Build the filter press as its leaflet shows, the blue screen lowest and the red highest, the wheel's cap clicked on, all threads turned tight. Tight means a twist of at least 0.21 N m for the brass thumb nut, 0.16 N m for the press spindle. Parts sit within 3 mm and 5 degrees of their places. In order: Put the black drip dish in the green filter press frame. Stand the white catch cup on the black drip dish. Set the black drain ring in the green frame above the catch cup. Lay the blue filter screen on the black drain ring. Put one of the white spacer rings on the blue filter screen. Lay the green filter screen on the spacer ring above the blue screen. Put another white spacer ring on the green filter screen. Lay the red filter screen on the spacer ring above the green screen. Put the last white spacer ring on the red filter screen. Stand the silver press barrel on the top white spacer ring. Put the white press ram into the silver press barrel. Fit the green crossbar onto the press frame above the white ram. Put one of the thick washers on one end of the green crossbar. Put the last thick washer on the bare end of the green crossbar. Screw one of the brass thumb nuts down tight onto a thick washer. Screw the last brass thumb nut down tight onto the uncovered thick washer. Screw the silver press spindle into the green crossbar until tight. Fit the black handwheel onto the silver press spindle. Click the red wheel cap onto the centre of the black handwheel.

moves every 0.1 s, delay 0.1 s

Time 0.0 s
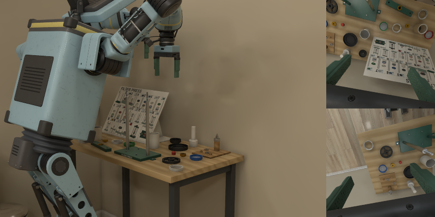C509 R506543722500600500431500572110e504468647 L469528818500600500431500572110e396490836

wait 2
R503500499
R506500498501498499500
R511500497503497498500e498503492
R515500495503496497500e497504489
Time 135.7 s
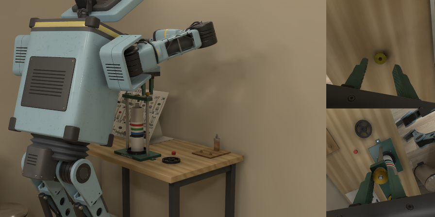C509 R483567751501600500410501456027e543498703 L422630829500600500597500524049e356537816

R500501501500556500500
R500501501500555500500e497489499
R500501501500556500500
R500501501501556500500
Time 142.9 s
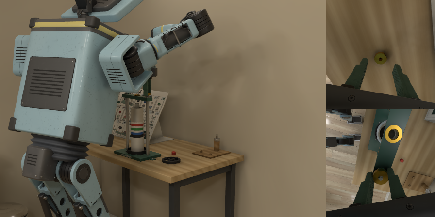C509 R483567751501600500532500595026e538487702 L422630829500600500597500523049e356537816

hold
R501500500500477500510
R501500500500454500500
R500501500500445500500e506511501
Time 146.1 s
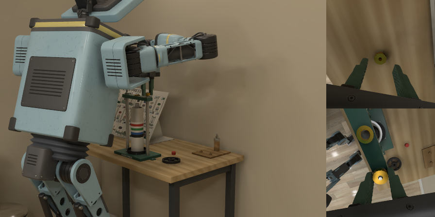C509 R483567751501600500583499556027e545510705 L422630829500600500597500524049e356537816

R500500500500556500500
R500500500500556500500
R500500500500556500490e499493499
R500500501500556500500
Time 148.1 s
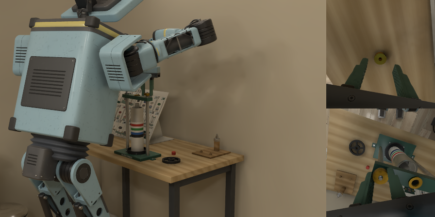C509 R483568751501600500407501536027e542496703 L422630829500600500597500524049e356537816

R500500500500556500500
R500500500500555500500
R500500500500555500500e495489500
R500500500500556500500
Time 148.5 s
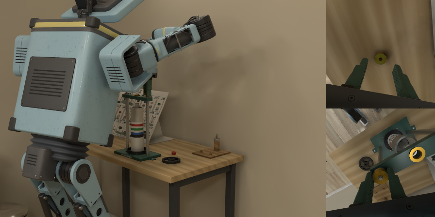C509 R483568751501600500464500593027e541492703 L422630829500600500597500523049e356537816

R500500500500552500500
R500500500500533500500
R500500500500512500500
hold
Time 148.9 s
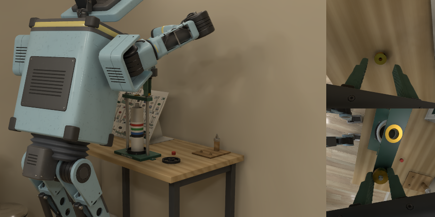C509 R483568751501600500531500595027e539489703 L422630829500600500597500524049e356537816

hold
R500500500500478500510e501502500 L500509500
R500500500500455500500 L500519500
R500500500500446500500 L500523499
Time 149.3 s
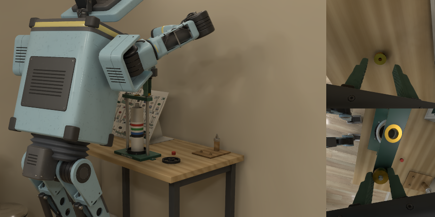C509 R483568751501600500522500598035e539489703 L422631829500600500597500524049e357538816

R501499500500446500500e504507500 L501517501
R501500500500446500500 L500514500
R500500500500446500500 L499509500501500500460
R500500500500446500500e503507500 L500504500501500500460
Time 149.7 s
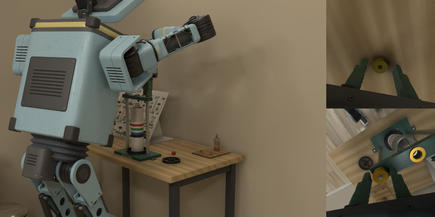C509 R484568751501600500445500583037e541493703 L422639829500600500597500524049e359543815

R500501500500446500500 L500502499500500500460
R500501500500446500500 L500501500500500500466
R500501500500446500500e502508501
R500500501500446499500
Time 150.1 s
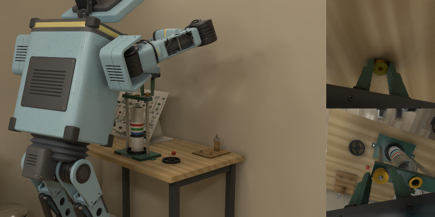C509 R483568751501600500402501518037e543497703 L422640829500600501597500524026e359543815

R500500501500446499500
R500501500500445500500e502508501
R500500500500445500500
R500499500500446500500
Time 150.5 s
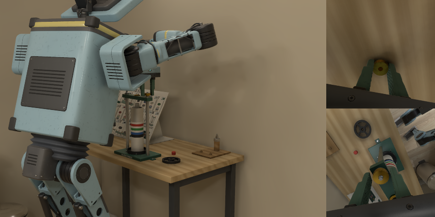C509 R483568751501600500419501441037e543500704 L422640829500600501597500523026e359543815

R500499500500446500500e501507501
R500500500500446500500
R500500500500446500500e501503500
R500501500500446500500
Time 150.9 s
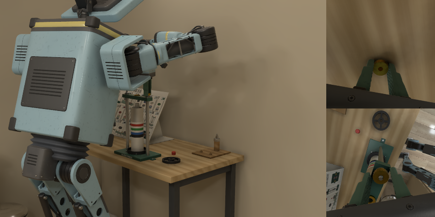C509 R483568751501600500487501401037e544503704 L422640829500600501597500523026e359543815

R500500501500446500500
R500500500500446500500e501506501
R500500500500453500483
R500500500500491500500
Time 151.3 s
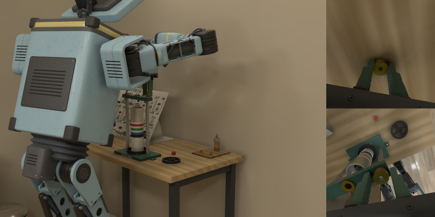C509 R483568751501600500562500422037e545506704 L422640829500600501597500523026e359543815

R500500500500531500500
R500500500500551500500e498492499
R500500500500555500500
R500500500500555499500
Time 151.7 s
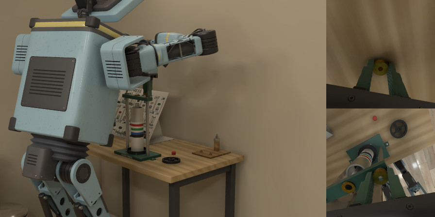C509 R483568751500600500542500409027e545505704 L422640829500600501597500524026e359543815

R500500500500555500490e498491499
R500500500500554500500
R500500501500554500500
R500500501500555500500
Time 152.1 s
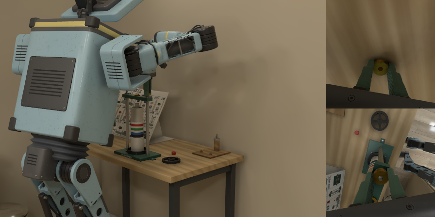C509 R483568751501600500463501407027e544502703 L422640829500600501597500523026e359543815

R500500501500555500500e498493500
R500500501500555500500
R500500501500555500500e497491500
R500500501500555500500
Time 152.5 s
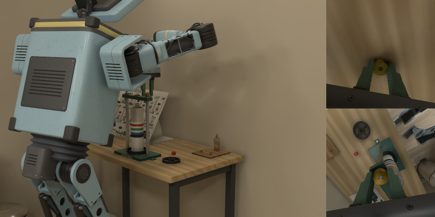C509 R483568751501600500407501463026e543500703 L422640829500600501597500523026e359543815

R500500501500554500500
R500500501500554500500e498492499
R501500501500551500500
R501500501500533500500
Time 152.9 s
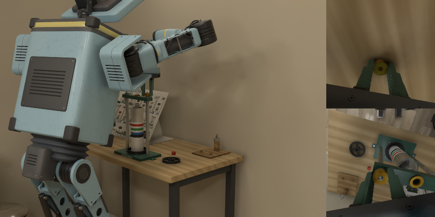C509 R483568751501600500409501541027e542496703 L422640829500600501597500524026e359543815

R500500500500513500500
hold
R500500500500501500500
R500500500500504500500
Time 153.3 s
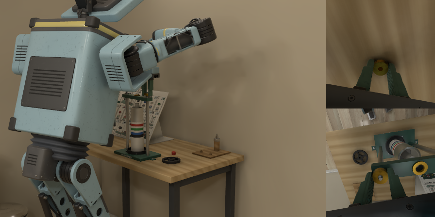C509 R483568751501600500425501566027e542495703 L422640829500600501597500524026e359543815

R500500500500523500500e498493499
R500500500500544500500
R500499500500554500500
R500500500500551500500e497490500
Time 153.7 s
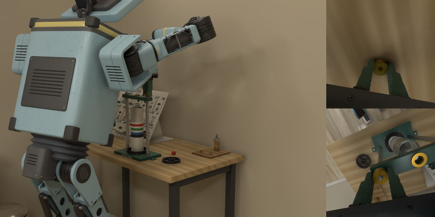C509 R484568751502600500450500587027e541493703 L422640829500600501597500524026e359543815

R500500500500533500500
R500500500500513500500
hold
hold
